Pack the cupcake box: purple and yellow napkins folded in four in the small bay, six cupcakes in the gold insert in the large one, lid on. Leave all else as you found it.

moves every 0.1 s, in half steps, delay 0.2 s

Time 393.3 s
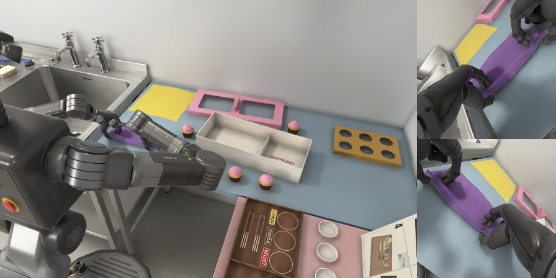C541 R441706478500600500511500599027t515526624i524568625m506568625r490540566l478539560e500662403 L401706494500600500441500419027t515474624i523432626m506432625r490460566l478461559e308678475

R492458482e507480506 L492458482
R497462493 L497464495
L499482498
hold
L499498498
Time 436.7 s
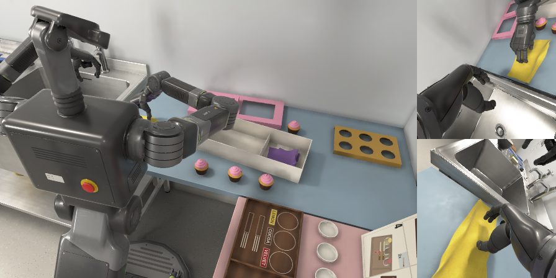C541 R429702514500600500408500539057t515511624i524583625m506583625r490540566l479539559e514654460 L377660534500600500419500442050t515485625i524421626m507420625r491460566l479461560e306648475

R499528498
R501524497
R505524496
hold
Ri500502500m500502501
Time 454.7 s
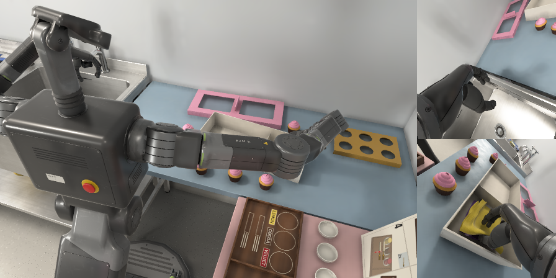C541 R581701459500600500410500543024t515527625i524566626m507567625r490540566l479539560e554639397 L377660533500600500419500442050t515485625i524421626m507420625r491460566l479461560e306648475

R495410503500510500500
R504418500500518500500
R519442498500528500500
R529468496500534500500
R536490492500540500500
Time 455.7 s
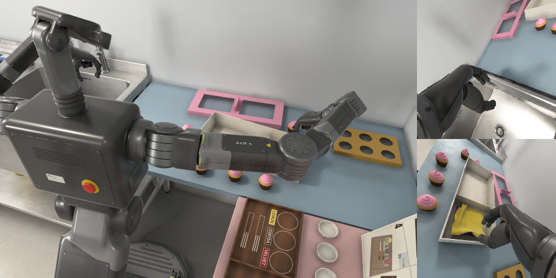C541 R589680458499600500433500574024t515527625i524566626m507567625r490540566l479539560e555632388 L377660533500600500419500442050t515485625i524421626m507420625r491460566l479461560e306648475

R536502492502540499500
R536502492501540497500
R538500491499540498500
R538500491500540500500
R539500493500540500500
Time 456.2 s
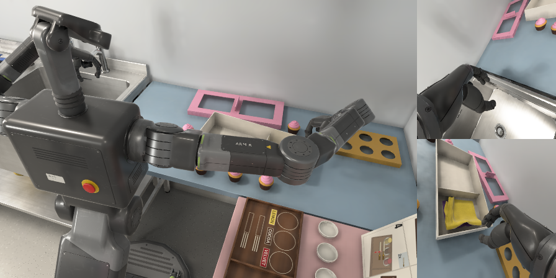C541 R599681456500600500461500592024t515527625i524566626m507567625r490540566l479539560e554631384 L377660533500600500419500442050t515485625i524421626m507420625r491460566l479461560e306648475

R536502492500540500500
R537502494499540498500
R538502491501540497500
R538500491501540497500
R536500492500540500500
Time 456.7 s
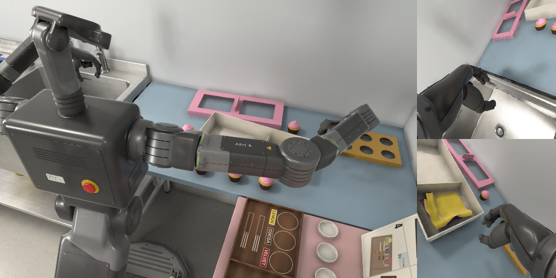C541 R608682454499600500494500600024t515527625i524566626m507567625r490540566l479539560e554630381 L377660533500600500419500442050t515485625i524421626m507420625r491460566l479461560e306648475

R537502494500540500500
R537502494500540500500
R532502494499536498500
R526500495499528498500
R516498497499518498500
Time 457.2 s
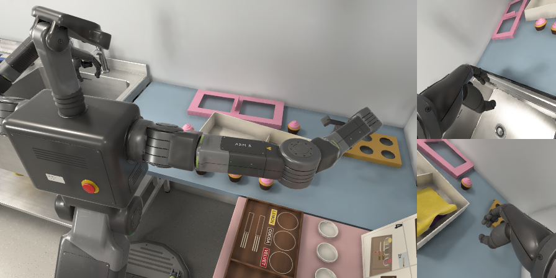C541 R618683452499600500527500596024t515527625i524566626m507567625r490540566l479539560e554629380 L377660533500600500419500442050t515485625i524421626m507420625r491460566l479461560e306648475

hold
hold
hold
R497498499
B502497500
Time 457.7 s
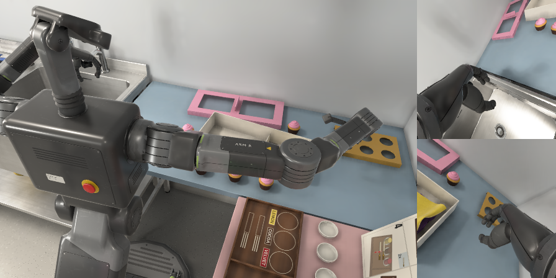C541 R621683452500600500537500593024t515527625i524566626m507567625r490540566l479539560e554629381 L377660533500600500419500442050t515485625i524421626m507420625r491460566l479461560e306648475

B509489502
B519478505
B529467507
B536459508
B540454508
B541453509
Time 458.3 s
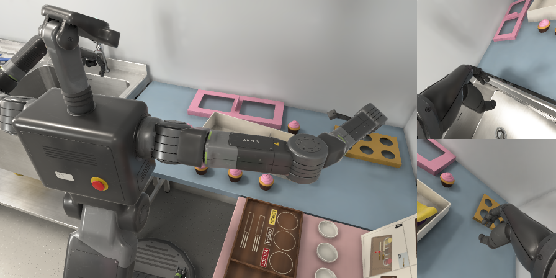C541 R631682460501600500536500593024t515527625i524566626m507567625r490540566l479539560e569630391 L386660538501600500420501440050t515485625i524421626m507420625r491460566l479461560e319648481

B538456509
B533462508
B524472505
B514483503
hold
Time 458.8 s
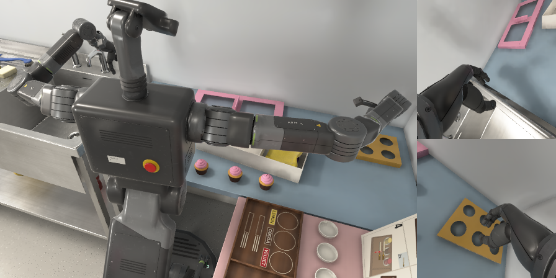C541 R657684480500600500533500594024t515527625i524566626m507567625r490540566l479539560e594629406 L410660551500600500421500438050t515485625i524421626m507420625r491460566l479461560e341648489

L490498493502500499500
hold
hold
hold
hold
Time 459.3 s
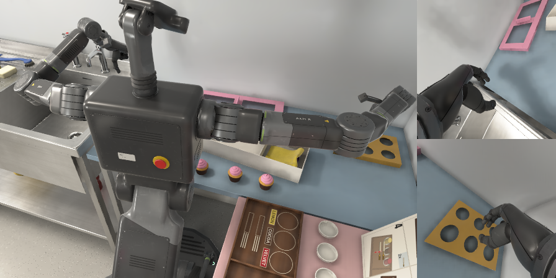C541 R658682481500600500532500595024t515527625i524566626m507567625r490540566l479539560e596629408 L411660552500600500422501438050t515485625i524421626m507420625r491460566l479461560e343648490

hold
hold
hold
R506520504t500496500i500504500m500504500
R515546509t500491500i500510500m500509500
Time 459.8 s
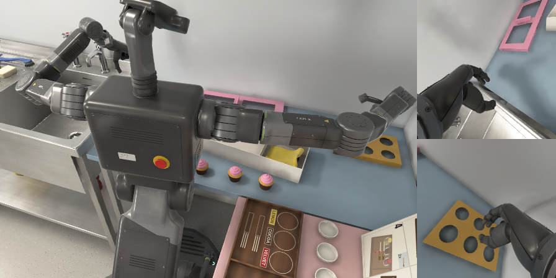C541 R659683482500600500532500595024t515527625i524566626m507567625r490540566l479539560e596629408 L412660552500600500422500438050t515485625i524421626m507420625r491460566l479461560e343648490

R521568512500498500500t500490500i500511500m500510500
R520568510
R512562508
R504552505
R500544500
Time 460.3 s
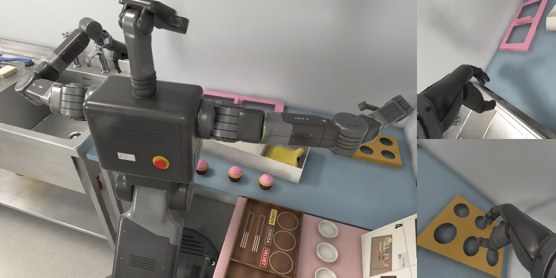C541 R663695484500600500532500595045t515517625i524577626m507577625r490540566l479539560e596636417 L412660552500600500422500438050t515485625i524421626m507420625r491460566l479461560e343648490

R500538500
R500524500
R498508501
hold
hold
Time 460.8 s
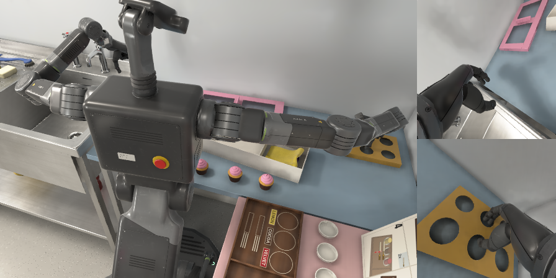C541 R664705484500600500532500595046t515517625i524578626m507577625r490540566l479539560e595640420 L412660552500600500422500438050t515485625i524421626m507420625r491460566l479461560e343648490

hold
hold
Rt500504500i500497500m500497500
Rt500510500i500491500m500492500
Rt500513500i500487500m500488500
Rt500508500i500491500m500491500
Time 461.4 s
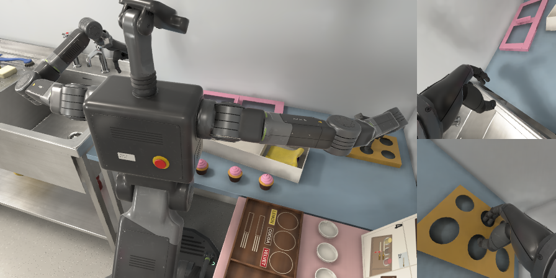C541 R664705484500600500532500595039t515520625i524574626m507574625r490540566l479539560e595640420 L412660552500600500422500438050t515485625i524421626m507420625r491460566l479461560e343648490

Rt500505499i499497499m500498499r500500499l500500499
Rt500507498i499497499m499498499r500500497l500500497
Rl501500497
Rt501507498i500495499m500496499r500500497
Rt501506499r500500497l501501498
Rm500496499l500500498
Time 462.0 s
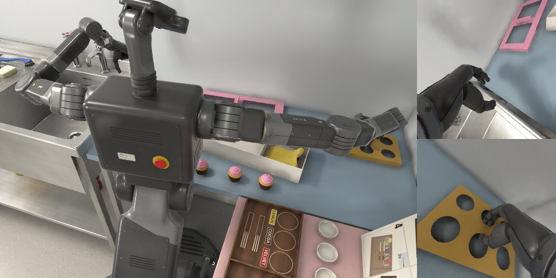C541 R664705484500600500532500595024t515529624i523567625m506567625r490540563l479539557e595640420 L412660552500600500422500438050t515485625i524421626m507420625r491460566l479461560e343648490

Rr500500497l500500498
Rl500500498
R497480499
R497450499i499497499r500501498l500501498
R498420501
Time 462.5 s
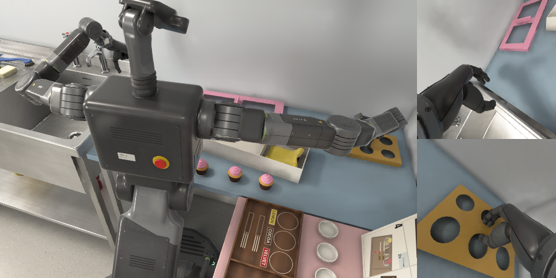C541 R664704484500600500532500595023t515528624i524566625m506567625r490540559l479540554e595640419 L412660552500600500422500438050t515485625i524421626m507420625r491460566l479461560e343648490

R498402501
R489402501r499502499l500501499
R475410503500498500500
R448432511500496500500
R414464520500494500500
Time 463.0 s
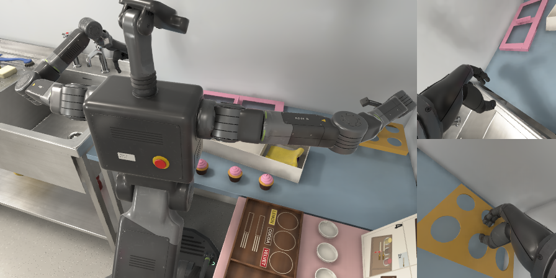C541 R662684485500600500531500595023t515528624i523566625m506566625r490542557l478541552e596632413 L412660552500600500422500438050t515485625i524421626m507420625r491460566l479461560e343648490

R390490524500494500500
R377500526500492500500
R377500526501492502500
R380500527501492502500
R380500527501492502500e494486478
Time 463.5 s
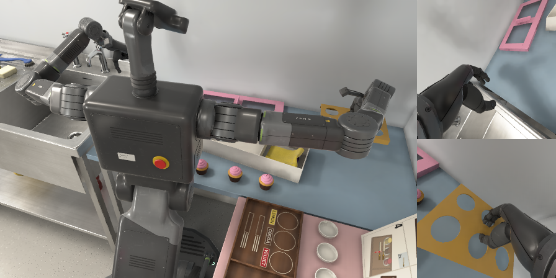C541 R638680490501600500526500596023t515528624i523566625m506566625r490542557l478541552e594623400 L412660552500600500422500438050t515485625i524421626m507420625r491460566l479461560e343648490

R380500527499492503500e496492486
R380498527501492502500t500507498e498500490
R382498526500492500500e499500498
R382500526500492500500
R382500526498492501500
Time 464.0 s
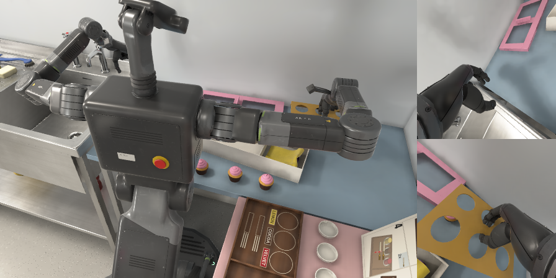C541 R610680496501600500520499598023t515528624i523566625m506567625r490542557l478541552e593621396 L412660552500600500422500438050t515485625i524421626m507420625r491460566l479461560e343648490

R381500528501494502500
R383498528501494502500
R380500527501492502500
R382500526498492501500
R380500527498492501500
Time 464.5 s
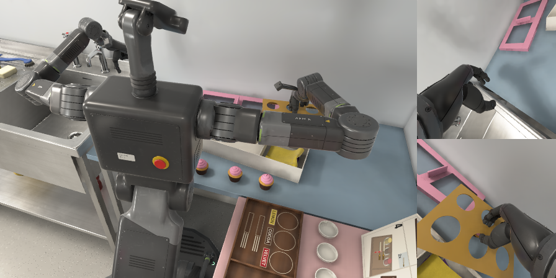C541 R582681502500600500515500599023t515528624i523566625m506567625r490542557l478541552e595625402 L412660552500600500422500438050t515485625i524421626m507420625r491460566l479461560e343648490

R383498528500492500500
R380500527500492500500
R384500525500492500500e495550590
R382500526500492500500e491548599
R384500525500492500500
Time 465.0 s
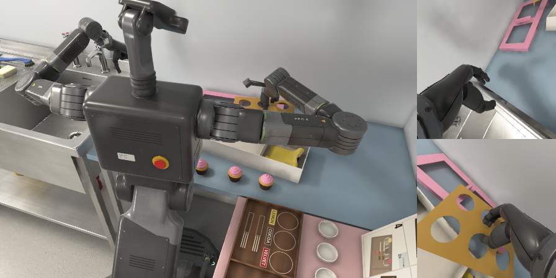C541 R553681509500600500508500600023t515528624i523566625m506567625r490542557l478541552e596637419 L412660552500600500422500438050t515485625i524421626m507420625r491460566l479461560e343648490

R380500527500492500500
R382498526500492500500
R382500526500492500500
R381502524500494500500
R384500525500494500500e433532612
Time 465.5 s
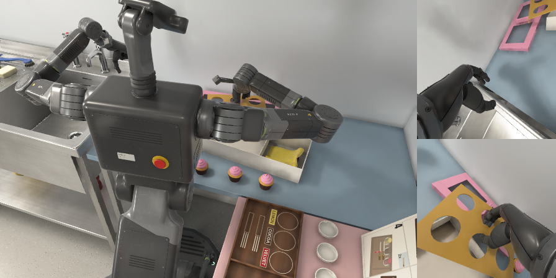C541 R525681515500600500502500600023t515528624i523566625m506567625r490542557l478541552e589648446 L411660552500600500422500438050t515485625i524421626m507420625r491460566l479461560e343648490

R386498524500492500500e428522606
R397498521e430514592
R415500517501494502500
R447498509
R477498502 L503496497
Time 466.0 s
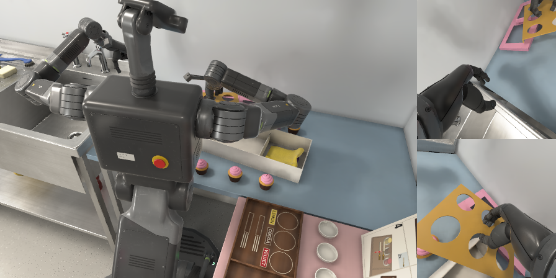C541 R499682521500600500497500600023t515528624i523566625m506567625r490542557l478541552e572654469 L411660553500600500422500438050t515485625i524421626m507420625r491460566l479461560e343648490

R495498498t499507499i500497500
hold
hold
hold
hold
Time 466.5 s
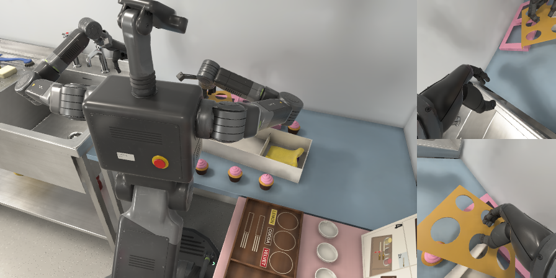C541 R496682522500600500496500600023t514528624i524566626m506567625r490542557l478541552e570655472 L411660552500600500422500438050t515485625i524421626m507420625r491460566l479461560e343648490

R503498497
R505498496
hold
R504498498
hold
Rt501507498i500497499
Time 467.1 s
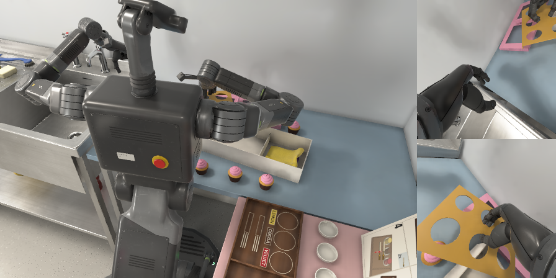C541 R497682522500600500496500600023t514528624i524566626m506567625r490542557l478541552e570655471 L411660553500600500422500438050t515485625i524421626m507420625r491460566l479461560e343648490

B500500499
R501498497 B499500492
B497501479
B495502462
B493503448
B492503438
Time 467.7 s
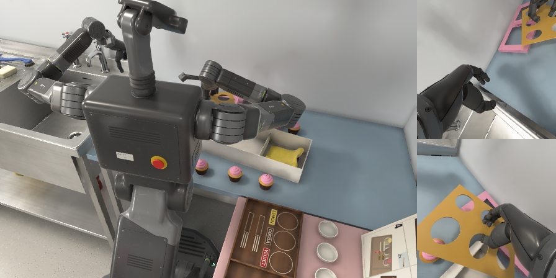C541 R501682518500600500501500600023t514528624i524566625m506567625r490542557l478541552e572655464 L418660554500600500418500442050t515485625i524421626m507420625r491460566l479461560e346648496

B491504431
B490504426
B490504425
Rt502507499 B490504429
B491504437
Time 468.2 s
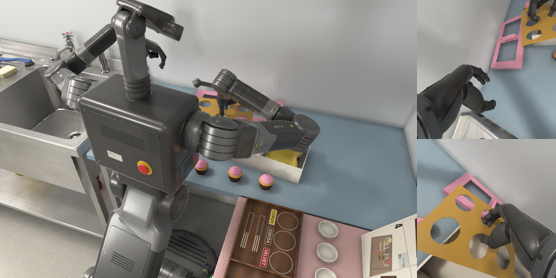C541 R520682501500600500526500597023t514528624i524566625m506567625r490542557l478541552e575655431 L448660556500600500407500464050t515485625i524421626m507420625r491460566l479461560e364648517

B493503446
B495502460
B497501475
hold
hold
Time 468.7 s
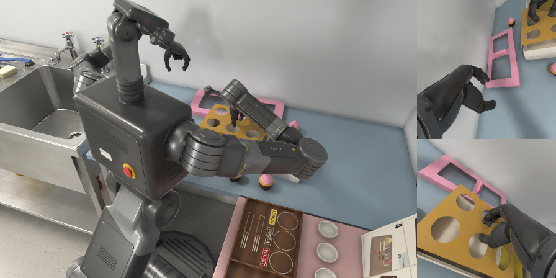C541 R530682486500600500542500591023t515528625i524567625m506567625r490542557l478541552e572655408 L468660553500600500402500481050t515485625i524421626m507420625r491460566l479461560e379648529

hold
hold
hold
R496504491511500495500
R493512485517502490500
R493524485516502491500
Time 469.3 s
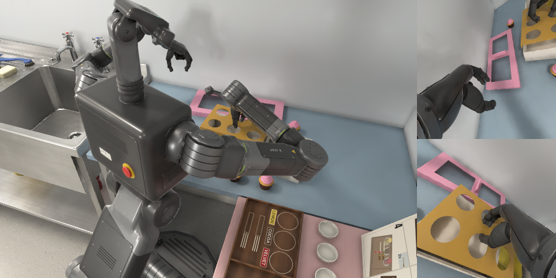C541 R530682486500600500542500591023t515528625i524567625m506567625r490542557l478541552e572655407 L469660553500600500402500481050t515485625i524421626m507420625r491460566l479461560e380648529

R495526489507500497500
R494524492500500500500
R494518492495500503500
R497518497489500505500
R499518503486500509500
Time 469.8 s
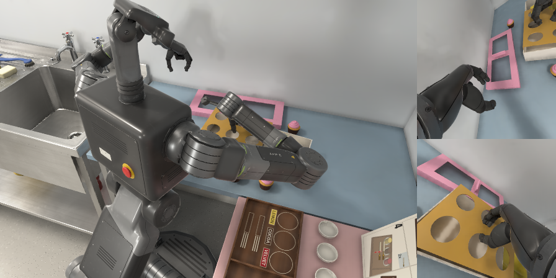C541 R528687484504600508543491590023t515528625i524567625m506567625r490542557l478541552e571659404 L469660553500600500402500481050t515485625i524421626m507420625r491460566l479461560e380648529

R496518506488500508500
R494518505
R495522503
R499526498
R501534497
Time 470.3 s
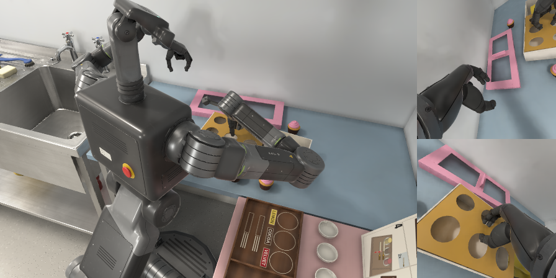C541 R527692485500600500543501590023t515528625i524567625m506567625r490542557l478541552e570661406 L469660553500600500402500481050t515485625i524421626m507420625r491460566l479461560e380648529

R503540497
R501542497
R501538497e496510491
R501526497t500507498
hold
